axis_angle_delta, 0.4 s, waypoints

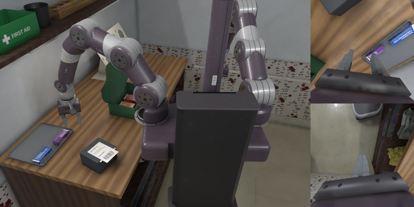R 456 -133 173, 0 0 -100, 1 100 0, 0. L 209 568 124, 6 4 -100, -33 94 2, 52. Base. Camera -746 151 908, 82 2 -57, 3 -100 -1

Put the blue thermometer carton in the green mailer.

right position: 0.0 0.0 0.0; gripper: 0.0
left position: -9.5 11.2 -1.9; rotation: -0.05 0.13 -0.99 27.7
base: 0.0 0.0 0.0
